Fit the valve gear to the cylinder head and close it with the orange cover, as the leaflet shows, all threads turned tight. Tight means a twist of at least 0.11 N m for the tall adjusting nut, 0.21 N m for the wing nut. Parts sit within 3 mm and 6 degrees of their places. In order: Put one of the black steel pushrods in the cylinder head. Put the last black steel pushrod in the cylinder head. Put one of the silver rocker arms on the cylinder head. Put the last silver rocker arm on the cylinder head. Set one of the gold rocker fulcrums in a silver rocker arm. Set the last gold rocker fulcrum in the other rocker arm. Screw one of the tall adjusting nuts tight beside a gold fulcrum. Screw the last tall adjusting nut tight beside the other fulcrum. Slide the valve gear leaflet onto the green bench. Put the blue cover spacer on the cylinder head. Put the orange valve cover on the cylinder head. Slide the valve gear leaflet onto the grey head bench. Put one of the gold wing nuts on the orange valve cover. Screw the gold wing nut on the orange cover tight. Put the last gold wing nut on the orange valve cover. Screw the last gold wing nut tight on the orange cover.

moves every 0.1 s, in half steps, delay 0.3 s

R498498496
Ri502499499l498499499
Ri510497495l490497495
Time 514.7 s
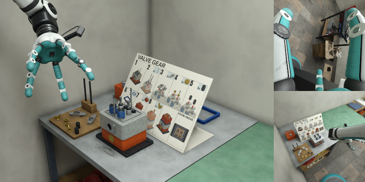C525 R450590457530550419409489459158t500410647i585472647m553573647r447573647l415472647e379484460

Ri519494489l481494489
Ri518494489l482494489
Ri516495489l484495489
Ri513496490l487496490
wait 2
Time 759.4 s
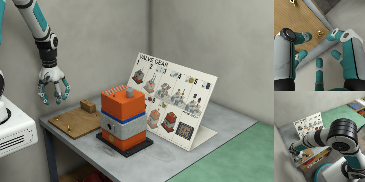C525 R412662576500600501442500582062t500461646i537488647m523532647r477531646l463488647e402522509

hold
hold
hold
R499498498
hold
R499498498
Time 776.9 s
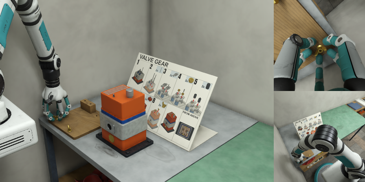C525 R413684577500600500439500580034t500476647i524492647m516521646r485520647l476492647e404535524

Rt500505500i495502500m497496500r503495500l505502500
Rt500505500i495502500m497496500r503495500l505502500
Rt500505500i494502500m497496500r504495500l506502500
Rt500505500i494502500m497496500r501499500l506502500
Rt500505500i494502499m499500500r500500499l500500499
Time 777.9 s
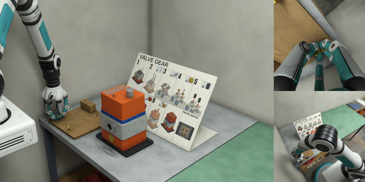C525 R413684577500600500439500580013t500491647i512496648m510514647r490513647l485495647e404535523

Rm492488493r509488492l513505493
Rt500508495i487505491
hold
hold
R500474496
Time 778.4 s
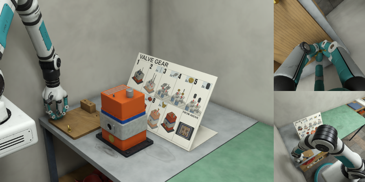C525 R413684577500600500439500580010t500492647i510496647m509513647r490512647l489496646e404535524

R500444496m492490493
R501410497503502501500
R503384498506504499500
R509372492512506497500
R514374489521506497500
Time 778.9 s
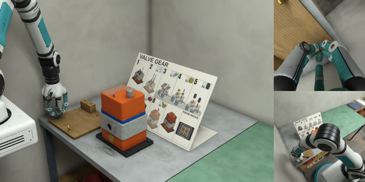C525 R413679577500600500439500580010t500492646i510497647m509513647r491512647l489496646e404531520

R525384483532508495500
R534394479541510491500
R553406472549512489500m492490493
R573418463552516485500
R594438455538520486500
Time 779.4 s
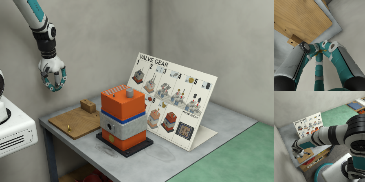C525 R415649576503599514443490582010t500492646i510497647m509513647r491512647l489496646e400513493

R608460454517522490500
R616480456502522492500
R619492454497522495500
R620498451497524495500
R622502450499524494500
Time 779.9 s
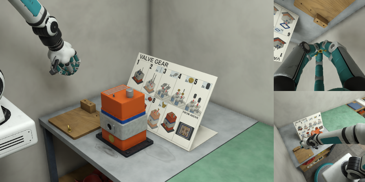C525 R438626566520584550454463581010t500492646i510497647m509513647r491512647l489496646e397506465

R622504450495522496500
R622504450493522500500r509489492
R606504459482520513500
R585502470466518530500
R570502477456516540500m491490493
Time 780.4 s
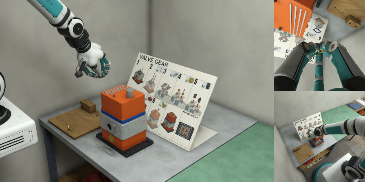C525 R471625554533584543470466589010t500492646i510497647m509513647r490512647l489496646e401506467

R560514480457516545500
R548524483461516544500
R526516489477510528500
R507504496
hold
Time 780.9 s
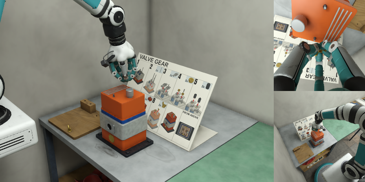C525 R493627545512599511492490599010t500492646i510497647m509513647r491512647l489496646e420512481

R496498498499500498500
hold
hold
R501498497
hold
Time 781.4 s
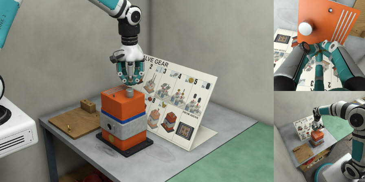C525 R496630544500600501497500600010t500492646i510497647m509513647r491512647l489496646e427517486

R500502496
R500508496
R500512496
R500512496
R499510498
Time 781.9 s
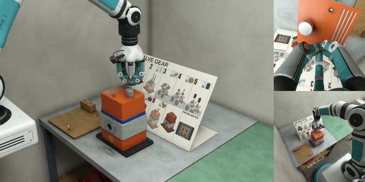C525 R496630544501600500497500600010t500492646i510497647m509513647r490512647l489496646e428517487

R499510498
R499508498
R501506497
R501502497501512502500
R499500498500534500500m491491493
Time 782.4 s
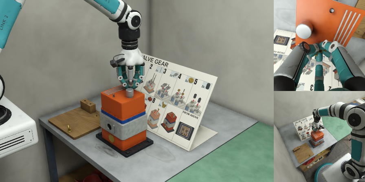C525 R496634544500600500497500600010t500492646i510497647m509513647r490512647l489496646e429518487

R499502498500562500500
R497500499500586500500
R497500499500580500500
R499500498500544500500
hold
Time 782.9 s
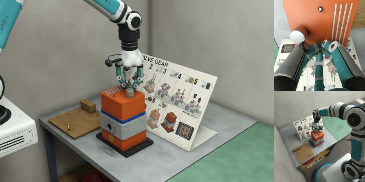C525 R495635544500600500531500595010t500492646i510496647m509512647r491512647l489496646e429518488

hold
R501498497
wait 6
Rm490492494
Ri487505492l510504494
Rt500504497i494503496m495496497r505494496l505503497
Rt500499500i501501500m500499500r500499500l499501500
Rt500499500i502501500m501500500r500501500l498500500
Rt500499500i502501500m500501500r499501500l498501500
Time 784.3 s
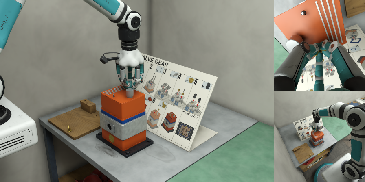C525 R495634544500600500556500583010t500492646i511496647m509513647r491512647l489496646e429518488

Rt500499499i502501499m500501499l498501499
Rt500498499m500501499r499501499
Rt500495500i505499500m502504500r497504500l495500500
Rt500490500i510498499m505508499r495507499l490498500
Rt500487501i514497499m507510500r494509500l486497501
Rt500487500i514496499m507510500r493510500l485496500
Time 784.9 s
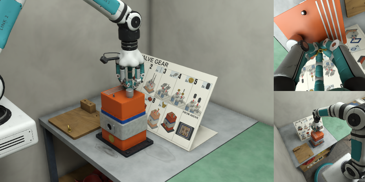C525 R495634544500600500556500583014t500489646i513495647m510514647r490513647l486495646e429518488

R498498497t500488501i511496501m507509501r493510501l488496501
Rt500488500i509497501m507509501r493510501l490496501
Rt500491500i506497500m505507500r495507500
Ri504498500m503504500l497499500
Rm501501500r500501500
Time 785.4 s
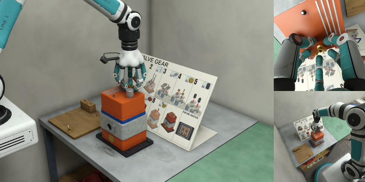C525 R495635544500600500556500583043t500473646i528491646m518525646r482524646l471491646e429518488

Rm499499500r501499500l501500500
Rm499498500
hold
Rm499499500
R501496497
R501494497r500499500
R499492498
R501490502502488499500
